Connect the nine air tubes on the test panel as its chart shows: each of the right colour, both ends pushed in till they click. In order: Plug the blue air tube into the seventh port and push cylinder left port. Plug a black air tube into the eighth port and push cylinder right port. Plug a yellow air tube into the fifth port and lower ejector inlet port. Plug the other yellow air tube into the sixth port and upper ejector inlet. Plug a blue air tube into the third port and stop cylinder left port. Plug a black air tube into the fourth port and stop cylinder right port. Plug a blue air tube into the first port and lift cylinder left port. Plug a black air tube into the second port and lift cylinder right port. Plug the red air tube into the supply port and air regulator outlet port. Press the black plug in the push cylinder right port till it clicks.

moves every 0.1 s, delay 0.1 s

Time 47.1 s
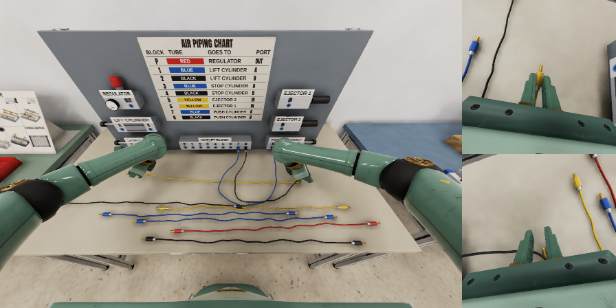C547 R583638339567574497497499400021e592568293 L397632345433575501501500600012e396573285 E500547

R500520499
R495514499501501500500
R489508500
R485503500500500500500
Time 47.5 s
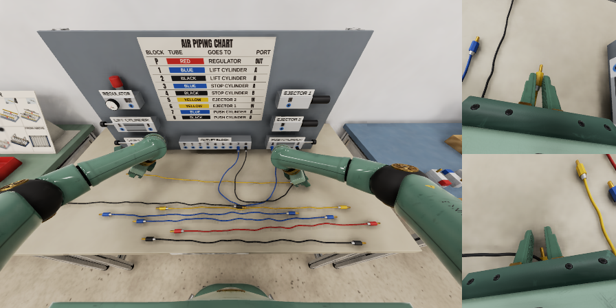C547 R581644339567574497495500400021e588572293 L397632345433574501501500600012e396573285 E500547

R484500500
R485499500
R487500500
R488500500
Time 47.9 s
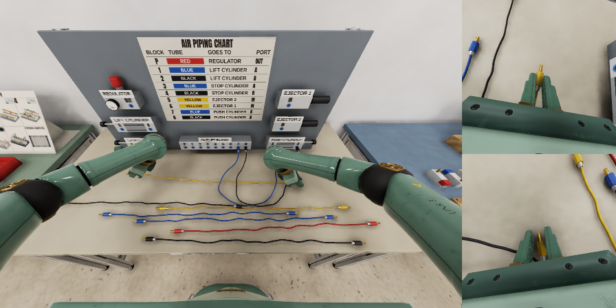C547 R575645339567574497496499400021e584573294 L397632345433574501501500600012e396573285 E500547

R489499500
R491499500
R493500500
R494500500
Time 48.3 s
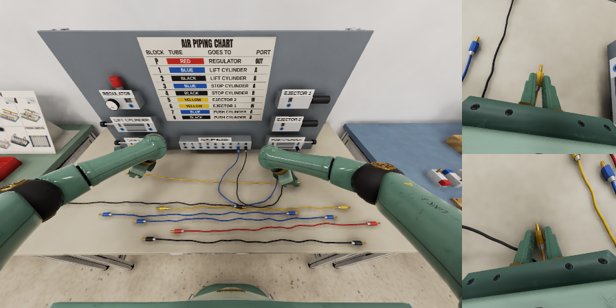C547 R570645339567574497496499400021e581573295 L397633345433575501501500600012e396573285 E500547

R495499500
hold
hold
R500500499500500500479
